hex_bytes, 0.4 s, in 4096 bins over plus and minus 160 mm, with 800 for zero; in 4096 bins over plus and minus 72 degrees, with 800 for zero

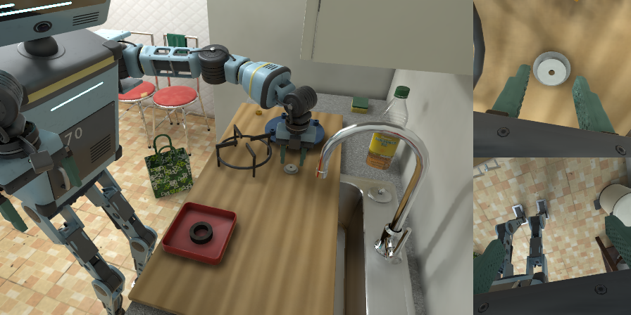R -353 404 395, 0 100 0, -41 0 -91, 110. L 164 602 751, -1 100 2, 98 1 -21, 48. Base. Camera 669, -1 62 79, 100 2 0

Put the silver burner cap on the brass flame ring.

800800800800800800000805800839800800800916800800800
